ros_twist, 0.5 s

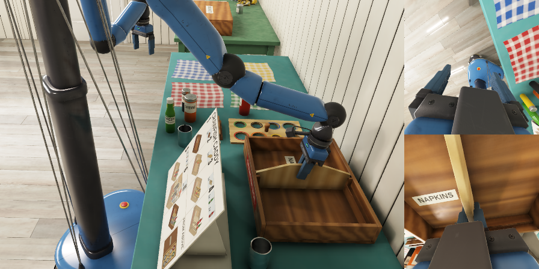R 408 -598 80, -16 12 -98, -57 -82 -1, 14. L 370 400 167, 0 0 -100, 30 -95 0, 94. Base. Camera -358 -1095 799, 49 66 -57, 82 -57 4

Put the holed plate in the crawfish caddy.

right_twist: {linear: {x: 0.000, y: 0.000, z: 0.000}, angular: {x: 0.01, y: -0.01, z: 0.01}}
right_gripper: {position: 0.050}
left_twist: {linear: {x: 0.000, y: 0.000, z: 0.000}, angular: {x: 0.00, y: 0.00, z: 0.00}}
left_gripper: {position: 0.094}
cmd_vel: {linear: {x: 0.000, y: 0.000}, angular: {z: 0.000}}
